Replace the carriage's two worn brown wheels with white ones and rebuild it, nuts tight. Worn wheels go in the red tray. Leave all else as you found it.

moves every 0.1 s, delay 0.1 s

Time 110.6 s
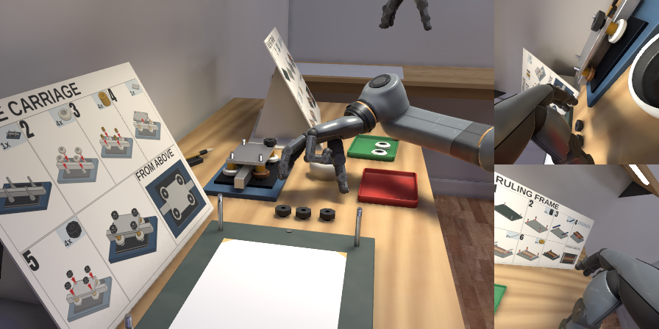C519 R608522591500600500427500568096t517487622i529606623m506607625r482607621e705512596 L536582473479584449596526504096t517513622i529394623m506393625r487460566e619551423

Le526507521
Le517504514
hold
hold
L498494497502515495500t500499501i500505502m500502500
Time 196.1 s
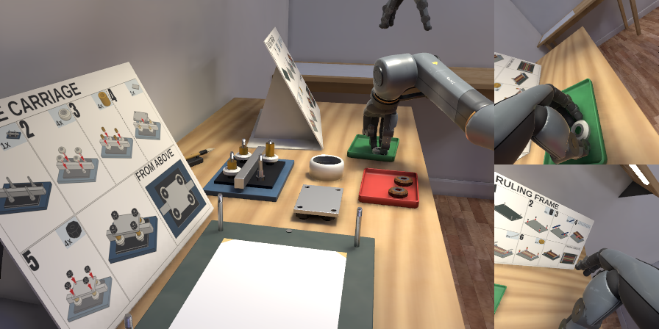C519 R608522591500600500427500568096t517487622i529606623m506607625r482607621e705512596 L585587543500600500500500400032t517478624i526429625m506430625r487460567e617554438

Lt501488497i500505499m500504498
L500499500t501488497i499507499m500506498r500500497
L500493500t501489498r500500497e503501502
L499485500r500500497
L497473498500502500500r500500497
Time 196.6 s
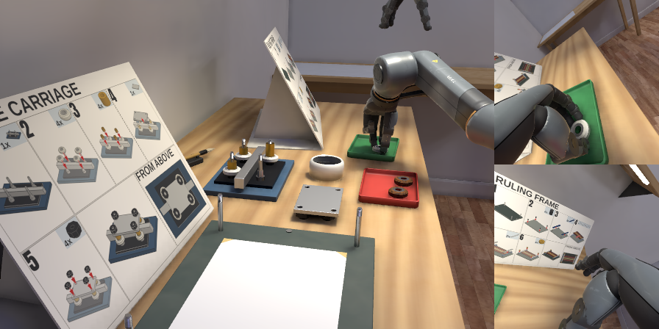C519 R608522591500600500427500568096t517487622i529606623m506607625r482607621e705512596 L585585543500600500500500400030t517476623i526430625m506430624r487460562e617554439

L492463495500505500500
L481463487500506500500m500505499r500499497
L471468480500506500500
L464479474500507499500
L460489471500507499500r500499498e481493491
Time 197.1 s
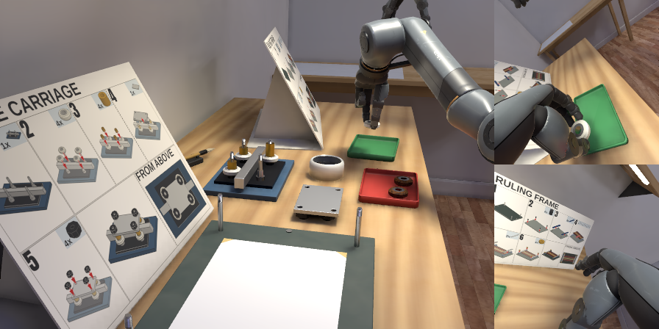C519 R608522591500600500427500568096t517487622i529606623m506607625r482607621e705512596 L573567534500600500489500401030t517477623i526430625m506430624r487459558e606551437

L458496470499506500500e484493491
L458499471499506500500
L459500471500507500500
L458500470500507500500
L458500470500506500500
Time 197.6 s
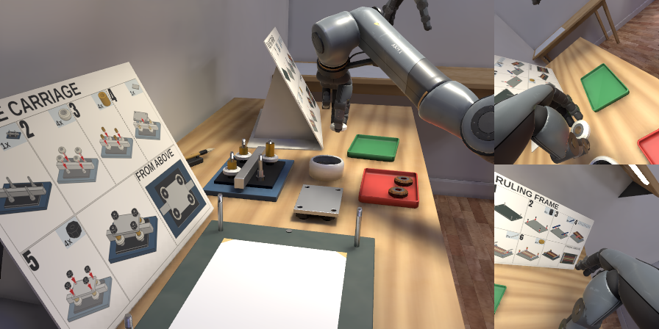C519 R608522591500600500427500568096t517487622i529606623m506607625r482607621e705512596 L550567518500600500476500403030t517477623i526430625m506431624r487458556e596546432

L458499470500506500500
L459500469499506500500e480488498
L459499470499506500500
L459500470500506500500
L459500470500506500500
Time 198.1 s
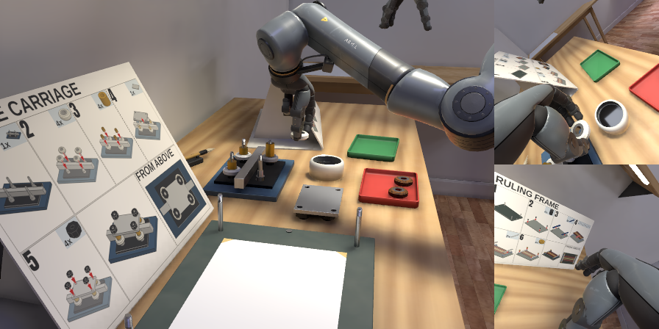C519 R608522591500600500427500568096t517487622i529606623m506607625r482607621e705512596 L530566504500600500466500406030t517477623i526430625m506431624r487458556e588541431

L463500473499506500500
L468501477499505501500
L476503482500504501500
L484503487
L492502494500501500500
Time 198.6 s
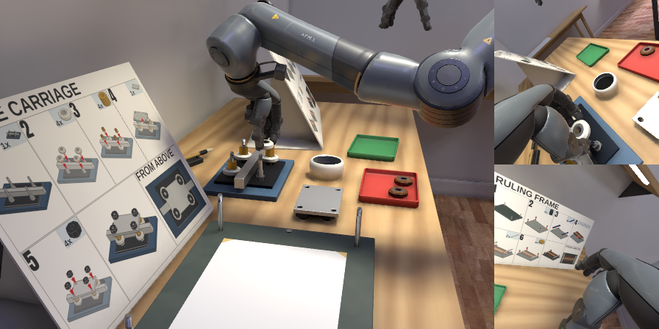C519 R608522591500600500427500568096t517487622i529606623m506607625r482607621e705512596 L512568491500600500457500410030t517477623i526430625m506431624r487458556e577532432

hold
hold
hold
L501501499
L501503499
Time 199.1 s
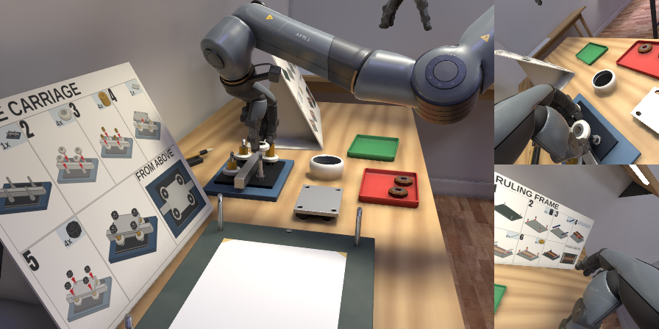C519 R608522591500600500427500568096t517487622i529606623m506607625r482607621e705512596 L511568490500600500456500410030t517477623i526430625m506431624r487458556e576531432

L501509499
L501514499
L500515500
L500515500
L500514500
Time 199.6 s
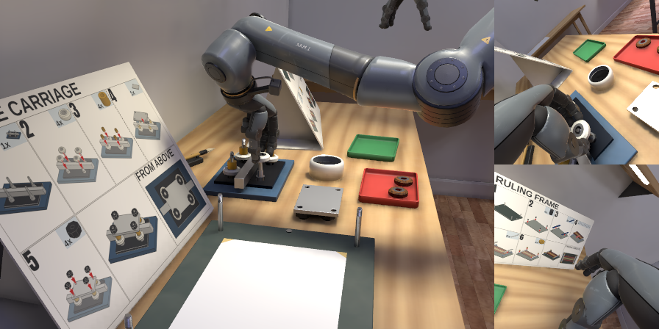C519 R608522591500600500427500568096t517487622i529606623m506607625r482607621e705512596 L511574490500600500456500410030t517477623i526430625m506431624r487458556e576532432

L500512499
L500507500
hold
hold
hold
hold
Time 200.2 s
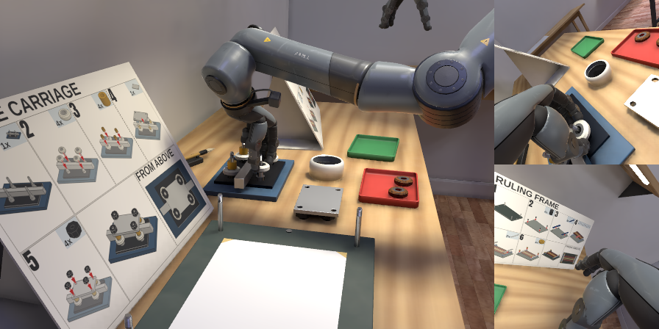C519 R608522591500600500427500568096t517487622i529606623m506607625r482607621e705512596 L511579490500600500456500410030t517477623i526430625m506431624r487458556e577532433

hold
L500501500
L500504500
L500505500
L500505500
L500505500
L500505500
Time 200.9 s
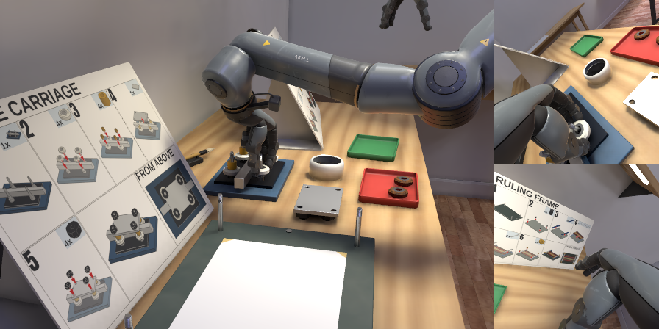C519 R608522591500600500427500568096t517487622i529606623m506607625r482607621e705512596 L511581490500600500456500410030t517477623i526430625m506431624r487458556e577533434

hold
hold
L501500500r500499500
Lt500495499i500503499m500502499
L500500500t500501500i500499500m500499500r500501500
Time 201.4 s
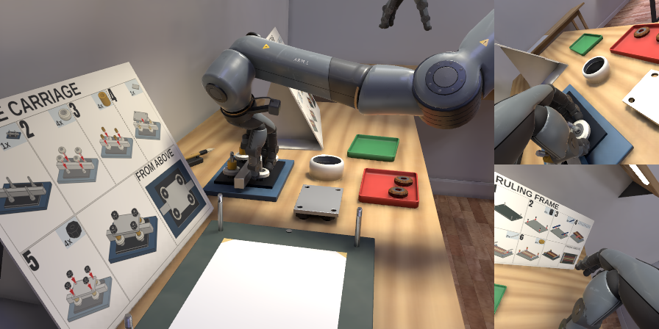C519 R608522591500600500427500568096t517487622i529606623m506607625r482607621e705512596 L511582490500600500456500410030t517477623i526430625m506431624r486457556e577533434

Lr500501500
Lt500502500i500498500m500498500
Lt500502500i500498500m500498500
L500497500t500503500i500497500m500497500
L500479500t500505500i500495500m500495500r500501504
L501462503t500504500r500502506
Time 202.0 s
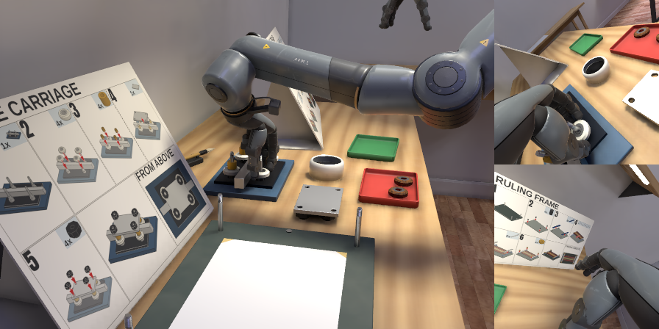C519 R608522591500600500427500568096t517487622i529606623m506607625r482607621e705512596 L511582490500600500456500410036t517480624i526427625m506427625r487458556e577533434

L504465518500495500500r500502506
L508478533500491500500r500500506
L510490541500490500500
L510498542500490500500r500499503
L508503535500491500500r500500502
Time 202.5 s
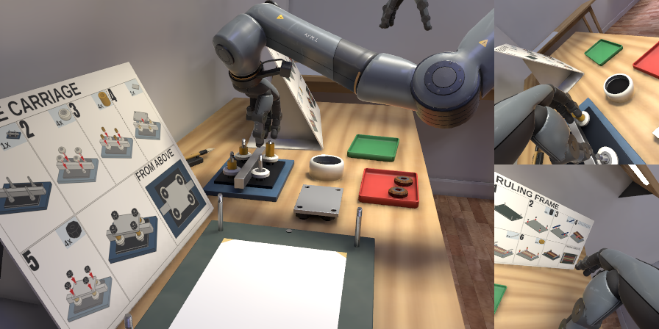C519 R608522591500600500427500568096t517487622i529606623m506607625r482607621e705512596 L515567504500600500468500405044t516484624i526423625m506423625r487460565e578534438

L506505525500493500500
L504503513
hold
L500500500
hold
